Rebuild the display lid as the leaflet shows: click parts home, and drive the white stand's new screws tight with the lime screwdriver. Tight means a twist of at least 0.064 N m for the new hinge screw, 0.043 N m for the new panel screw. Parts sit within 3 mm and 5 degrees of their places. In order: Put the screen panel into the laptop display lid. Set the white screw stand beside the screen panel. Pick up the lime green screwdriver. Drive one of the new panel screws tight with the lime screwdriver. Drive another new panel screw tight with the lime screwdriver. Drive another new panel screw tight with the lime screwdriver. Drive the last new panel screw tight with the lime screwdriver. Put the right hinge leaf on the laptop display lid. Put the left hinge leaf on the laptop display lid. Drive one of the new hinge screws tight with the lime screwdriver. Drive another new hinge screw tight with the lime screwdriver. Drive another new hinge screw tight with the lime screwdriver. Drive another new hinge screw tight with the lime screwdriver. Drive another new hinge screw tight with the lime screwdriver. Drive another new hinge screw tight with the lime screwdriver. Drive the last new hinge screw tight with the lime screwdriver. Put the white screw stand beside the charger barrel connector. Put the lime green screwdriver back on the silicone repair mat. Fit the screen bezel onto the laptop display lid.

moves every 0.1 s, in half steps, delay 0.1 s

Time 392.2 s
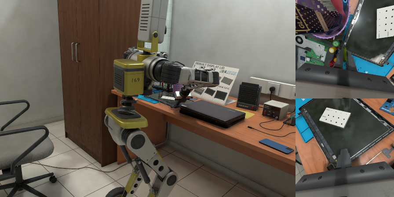C517 R559640683480577561595501530000e590571586 L540618758515599505422514439010e474557714

L500506500519622507500
L498506499519622507500
L498506499517620506500e499498502
L497506501517620506500
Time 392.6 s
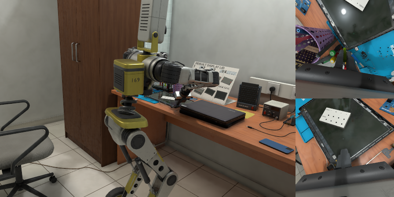C517 R559640683480577561595501530000e590571586 L540618758515599505404513524010e473558714

L497506501516620508500
L497506501518620509500
L497506501519622507500
L497506501517622506500
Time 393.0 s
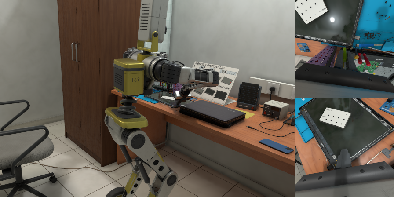C517 R559640683480577561595501530000e590571586 L540618758515599505459502591010e473558714

L497506501516620508500
L499506502518620509500e502496501
L497506501519620507500
L497506503519620507500
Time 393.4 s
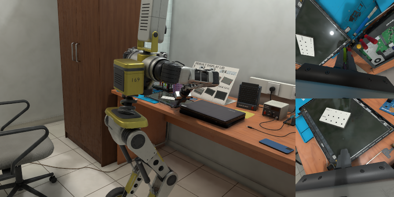C517 R559640683480577561595501530000e590571586 L540618758515599505545489589010e473558714

L499506504518620509500
L499506504518620509500
L499506502518620509500
L499506502519622507500
